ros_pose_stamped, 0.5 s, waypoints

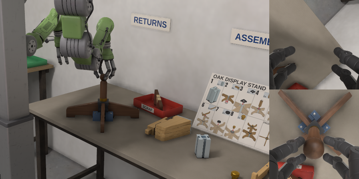R 491 36 229, 0 0 -100, -3 100 0, 33, tips 18 -24 147, 18 25 146, -18 25 146, -18 -24 146. L 502 353 261, 31 11 -95, 68 67 30, 69, tips 19 43 147, 18 -42 147, -18 -43 147, -18 43 147. Base. Camera -797 -1185 758, 74 59 -32, 63 -77 5
right_pose: {position: {x: 0.4911, y: 0.0363, z: 0.2292}, orientation: {x: -0.013, y: 1.000, z: -0.002, w: 0.000}}
right_gripper: {position: 0.0328}
right_thumb: {thumb_x: 0.0184, thumb_y: -0.0241, thumb_z: 0.1469}
right_index: {index_x: 0.0184, index_y: 0.0247, index_z: 0.1462}
right_middle: {middle_x: -0.0184, middle_y: 0.0246, middle_z: 0.1461}
right_ring: {ring_x: -0.0184, ring_y: -0.0241, ring_z: 0.1461}
left_pose: {position: {x: 0.5018, y: 0.3526, z: 0.2606}, orientation: {x: 0.392, y: 0.905, z: 0.112, w: 0.121}}
left_gripper: {position: 0.0694}
left_thumb: {thumb_x: 0.0186, thumb_y: 0.0430, thumb_z: 0.1465}
left_index: {index_x: 0.0184, index_y: -0.0424, index_z: 0.1468}
left_middle: {middle_x: -0.0184, middle_y: -0.0425, middle_z: 0.1467}
left_ring: {ring_x: -0.0184, ring_y: 0.0429, ring_z: 0.1466}
base: {forward: 0.0000, left: 0.0000, turn_left: 0.000}

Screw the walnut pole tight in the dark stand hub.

right_pose: {position: {x: 0.4906, y: 0.0358, z: 0.2287}, orientation: {x: -0.537, y: 0.844, z: -0.002, w: 0.000}}
right_gripper: {position: 0.0327}
right_thumb: {thumb_x: 0.0184, thumb_y: -0.0240, thumb_z: 0.1470}
right_index: {index_x: 0.0184, index_y: 0.0250, index_z: 0.1461}
right_middle: {middle_x: -0.0184, middle_y: 0.0244, middle_z: 0.1461}
left_pose: {position: {x: 0.5017, y: 0.3526, z: 0.2606}, orientation: {x: 0.392, y: 0.905, z: 0.111, w: 0.121}}
left_gripper: {position: 0.0703}
left_thumb: {thumb_x: 0.0186, thumb_y: 0.0432, thumb_z: 0.1465}
left_index: {index_x: 0.0184, index_y: -0.0435, index_z: 0.1468}
left_middle: {middle_x: -0.0184, middle_y: -0.0436, middle_z: 0.1467}
left_ring: {ring_x: -0.0184, ring_y: 0.0434, ring_z: 0.1466}
